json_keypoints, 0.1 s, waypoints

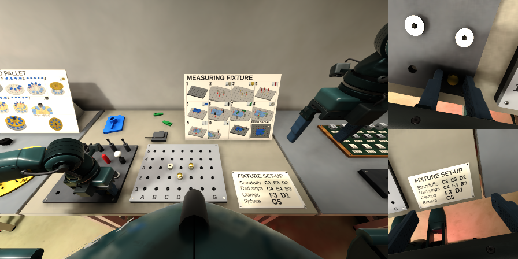R 332 -306 243, 0 0 -100, 0 -100 0, 110. L 282 291 26, 0 0 -100, 0 -100 0, 32. Base. Head 0 44. Camera 111 0 480, 72 0 -69, 0 -100 0
{"right": {"points": [331.7, -305.8, 362.5, 332.1, -241.2, 242.3, 332.2, -371.2, 242.7]}, "left": {"points": [282.3, 291.6, 146.0, 281.9, 265.7, 26.0, 281.9, 317.3, 26.0]}, "base": [0.0, 0.0, 0.000], "head": [0.000, 0.767]}

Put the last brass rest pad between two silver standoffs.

{"right": {"points": [332.6, -305.9, 362.5, 332.6, -240.9, 242.6, 332.6, -370.9, 242.5]}, "left": {"points": [282.4, 291.5, 145.9, 282.1, 280.4, 25.9, 282.1, 302.5, 25.9]}, "base": [-0.2, 0.1, 0.000], "head": [0.010, 0.766]}
